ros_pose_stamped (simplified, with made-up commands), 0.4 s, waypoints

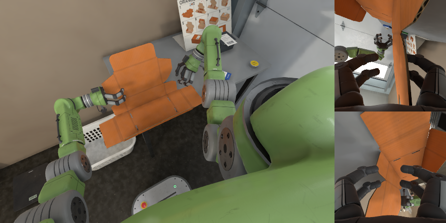R 552 -354 899, 3 54 -84, -92 34 18, 43, tips 18 -31 132, 18 28 130, -18 29 130, -18 -29 130. L 599 -66 941, -2 -100 -7, 96 0 -28, 46, tips 19 31 131, 18 -31 130, -18 -31 131, -18 31 131. Base. Camera 94 -33 1518, 44 -24 -86, -47 -88 0
right_pose: {position: {x: 0.5516, y: -0.3536, z: 0.8985}, orientation: {x: -0.530, y: 0.801, z: 0.225, w: 0.166}}
right_gripper: {position: 0.0430}
right_thumb: {thumb_x: 0.0182, thumb_y: -0.0308, thumb_z: 0.1322}
right_index: {index_x: 0.0184, index_y: 0.0283, index_z: 0.1300}
right_middle: {middle_x: -0.0184, middle_y: 0.0285, middle_z: 0.1300}
right_ring: {ring_x: -0.0184, ring_y: -0.0287, ring_z: 0.1302}
left_pose: {position: {x: 0.5992, y: -0.0655, z: 0.9407}, orientation: {x: 0.445, y: 0.582, z: -0.548, w: 0.404}}
left_gripper: {position: 0.0465}
left_thumb: {thumb_x: 0.0187, thumb_y: 0.0312, thumb_z: 0.1308}
left_index: {index_x: 0.0184, index_y: -0.0312, index_z: 0.1304}
left_middle: {middle_x: -0.0184, middle_y: -0.0306, middle_z: 0.1308}
left_ring: {ring_x: -0.0184, ring_y: 0.0307, ring_z: 0.1305}
base: {forward: 0.0000, left: 0.0000, turn_left: 0.000}

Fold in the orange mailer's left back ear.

right_pose: {position: {x: 0.5757, y: -0.3463, z: 0.8622}, orientation: {x: -0.614, y: 0.711, z: 0.248, w: 0.236}}
right_gripper: {position: 0.0455}
right_thumb: {thumb_x: 0.0182, thumb_y: -0.0308, thumb_z: 0.1302}
right_index: {index_x: 0.0184, index_y: 0.0305, index_z: 0.1300}
right_middle: {middle_x: -0.0184, middle_y: 0.0309, middle_z: 0.1302}
right_ring: {ring_x: -0.0184, ring_y: -0.0308, ring_z: 0.1304}
left_pose: {position: {x: 0.5993, y: -0.0659, z: 0.9403}, orientation: {x: 0.445, y: 0.581, z: -0.549, w: 0.404}}
left_gripper: {position: 0.0462}
left_thumb: {thumb_x: 0.0187, thumb_y: 0.0313, thumb_z: 0.1308}
left_index: {index_x: 0.0184, index_y: -0.0313, index_z: 0.1303}
left_middle: {middle_x: -0.0184, middle_y: -0.0298, middle_z: 0.1307}
left_ring: {ring_x: -0.0184, ring_y: 0.0303, ring_z: 0.1303}
base: {forward: 0.0001, left: 0.0000, turn_left: 0.000}
